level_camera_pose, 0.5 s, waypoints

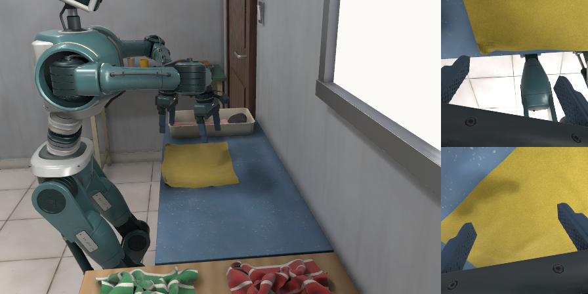R -40 509 1428, 13 99 3, -40 8 -91, 100. L -210 515 1545, -9 100 1, -20 -1 -98, 104. Base. Camera 1428, -1 37 93, 100 2 0
R490627607513599503460508409100 L448629636491600501480499402104 B500500500

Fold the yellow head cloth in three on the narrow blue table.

R495628628516598511497511401106 L447628633489599499506499400108
